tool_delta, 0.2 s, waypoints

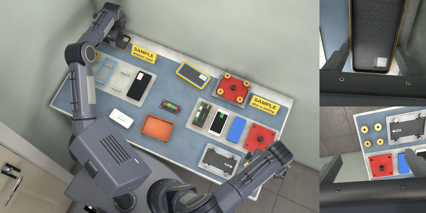R 337 1345 254, 0 100 0, -87 0 50, 110. L -228 1582 931, 0 100 0, 43 0 90, 80. Base. Camera 1603, -2 94 34, 100 2 0

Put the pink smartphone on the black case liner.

R500500500500500500500 L497496476500500497495 B500500500
